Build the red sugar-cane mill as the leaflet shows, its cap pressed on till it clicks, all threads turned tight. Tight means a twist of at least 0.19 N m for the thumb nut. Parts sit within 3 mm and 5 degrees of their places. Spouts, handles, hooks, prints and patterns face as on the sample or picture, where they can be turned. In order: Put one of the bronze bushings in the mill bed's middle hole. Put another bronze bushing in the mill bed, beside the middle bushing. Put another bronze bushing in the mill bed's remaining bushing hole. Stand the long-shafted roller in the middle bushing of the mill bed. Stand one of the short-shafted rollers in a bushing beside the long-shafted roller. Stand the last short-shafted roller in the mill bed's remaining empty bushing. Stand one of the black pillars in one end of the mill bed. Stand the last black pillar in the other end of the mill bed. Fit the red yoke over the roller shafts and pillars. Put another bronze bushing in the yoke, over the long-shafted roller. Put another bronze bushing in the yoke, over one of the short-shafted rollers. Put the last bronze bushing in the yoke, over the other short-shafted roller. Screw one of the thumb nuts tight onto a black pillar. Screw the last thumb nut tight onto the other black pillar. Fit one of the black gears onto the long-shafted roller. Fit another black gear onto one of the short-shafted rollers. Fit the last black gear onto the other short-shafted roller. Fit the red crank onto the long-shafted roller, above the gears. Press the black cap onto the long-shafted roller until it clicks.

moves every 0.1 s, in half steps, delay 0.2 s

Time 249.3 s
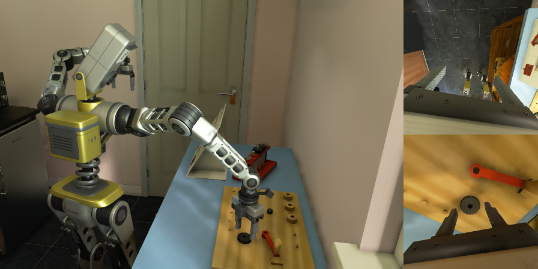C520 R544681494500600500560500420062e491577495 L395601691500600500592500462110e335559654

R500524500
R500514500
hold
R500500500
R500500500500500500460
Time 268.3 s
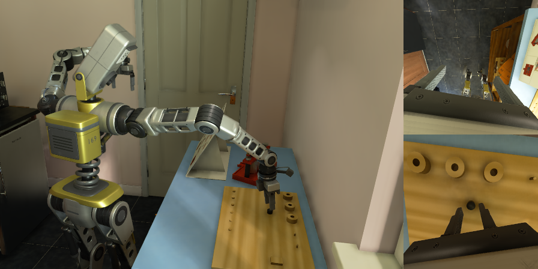C520 R574679537517599504522500402037e509583515 L395601691500600500592500462110e335559654

R502530502
R502530500
R500522500
hold
hold
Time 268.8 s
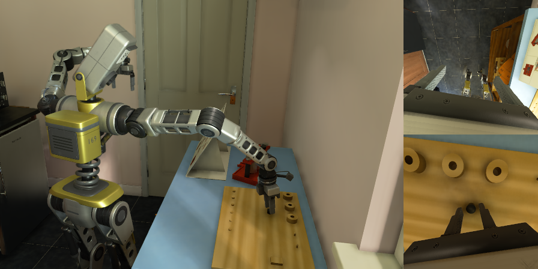C520 R574685537517599504522500402037e511587517 L395601691500600500592500462110e335559654

hold
R500500500500498500463
hold
hold
hold
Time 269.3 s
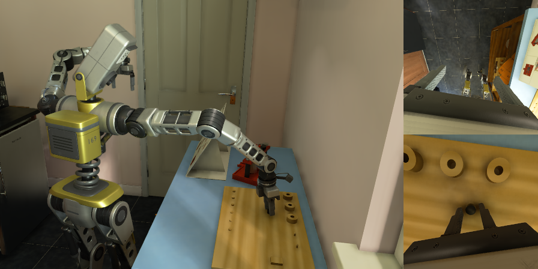C520 R574686537517599504522500403021e511587517 L395601691500600500592500462110e335559654

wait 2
R500482516
R500464534500498500500
R499454559500494500500
R497452579500490500500
R498450587500490500500
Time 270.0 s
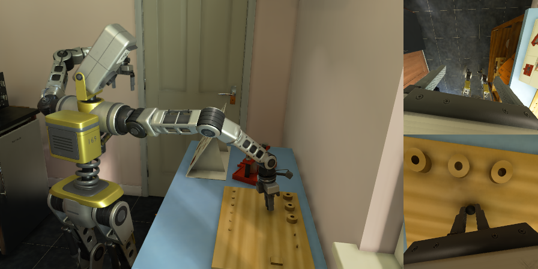C520 R574680543517598504524500403021e511585517 L395600691500600500592500462110e335559654

R498450591500490500500
R498450591500490500500
R498452591502490500500
R501456593502490500500
R501458595500490500500
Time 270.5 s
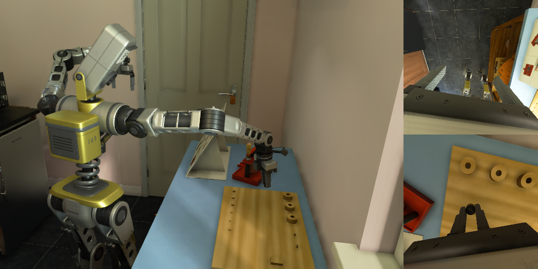C520 R574667567517598505533500406021e513589521 L395601691500600500592500462110e335559654

R499460595500492500500e520598554
R499460595500492500500e517588577
R501458595500490500500
R499460595500490500500
R499462595500490498500
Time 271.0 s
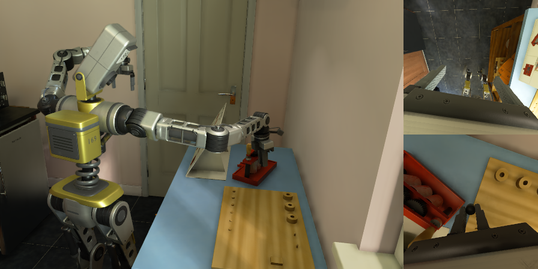C520 R573655593515599507541501409021e518611538 L395600691500600500592500462110e335559654

R499464597500490498500
R499472599500490500500
R499482597500490500500
R499494579502490498500
R500502556502494498500
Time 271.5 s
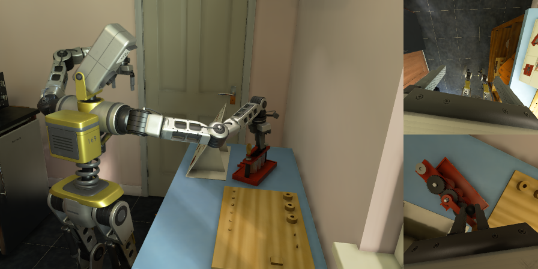C520 R573646619514599508550500413021e516610568 L395601691500600500592500462110e335559654

R501504528
hold
R500500500
R500500500500498500500
hold
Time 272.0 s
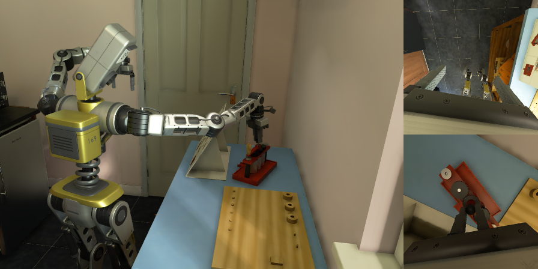C520 R573646629514598509553500415021e514608575 L395601691500600500592500462110e335559654

hold
R500506500
R500512502
R500514502
R500514500
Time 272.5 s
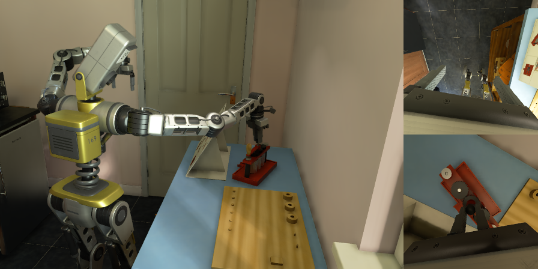C520 R573647629514599509554500416021e514609575 L395601691500600500592500462110e335559654

R500514498
R500516498
R498514500498500502500
R498520498
R498526498
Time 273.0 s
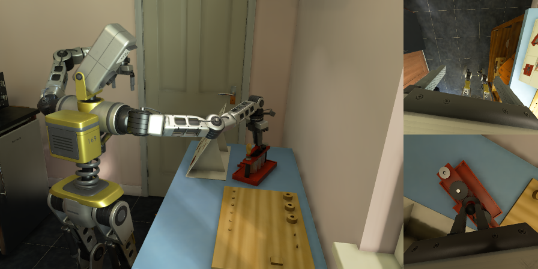C520 R573650629515598510554500416021e514610575 L395600691500600500592500462110e335559654

R498530498
R498532498
hold
hold
R500516498498500502500
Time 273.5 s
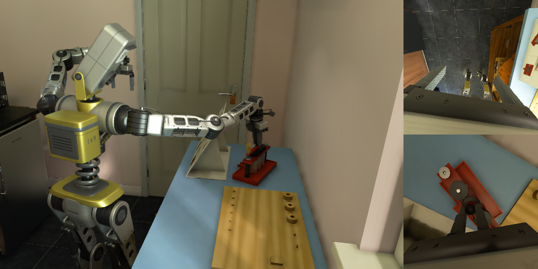C520 R573650630516598510554500416021e514610575 L395600691500600500592500462110e335559654

R500504500500500500514
R500500500
hold
hold
hold
hold
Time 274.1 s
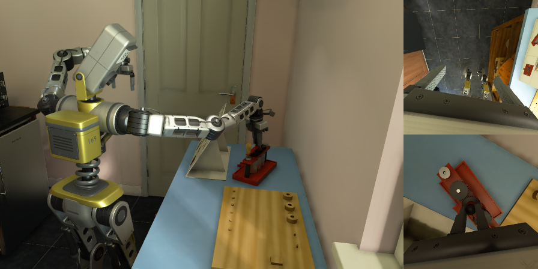C520 R573650630516598510554500416021e514611574 L395601691500600500592500462110e335559654

hold
hold
R500496498
R496476496
R487452491
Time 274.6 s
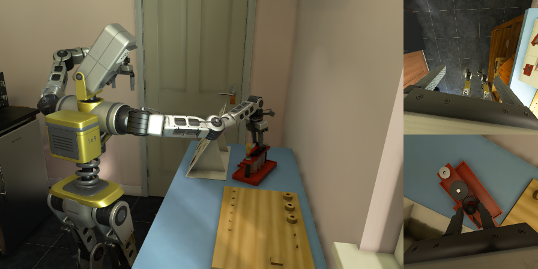C520 R573650629516598510554500416035e514611573 L395600691500600500592500462110e335559654

R465432480
R448424468
R441424462
R444428464
R448456468e508486449
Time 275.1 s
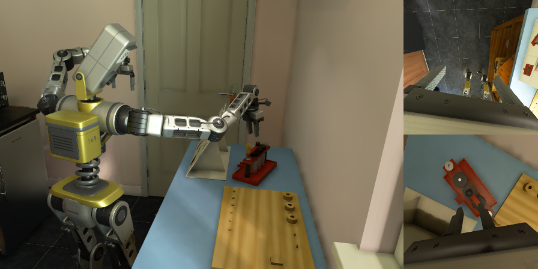C520 R563632623516598510553500416035e517609563 L395600691500600500592500462110e335559654

R455488473e508486447
R474504483
R491504495
hold
hold
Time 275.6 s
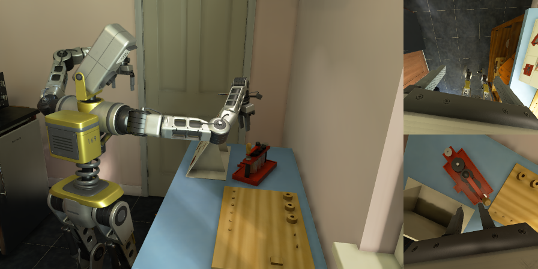C520 R553627617516598510554500416035e519607554 L395600691500600500592500462110e335559654

hold
hold
hold
hold
hold
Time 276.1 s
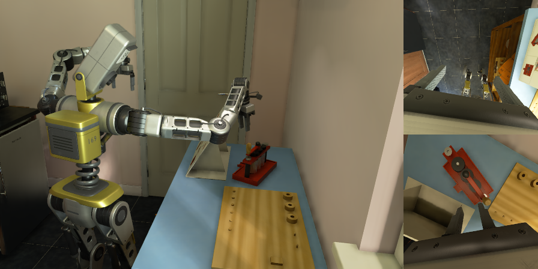C520 R553627618516598510554500416035e519607554 L395600691500600500592500462110e335559654

hold
hold
hold
hold
hold
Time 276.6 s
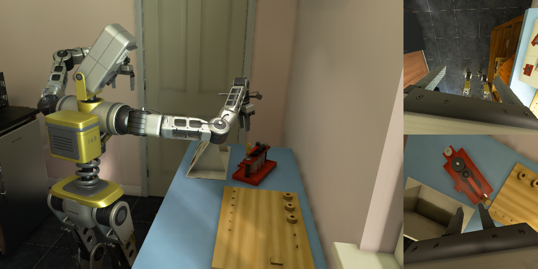C520 R553627618516598510554500416035e519607554 L395600691500600500592500462110e335559654

done
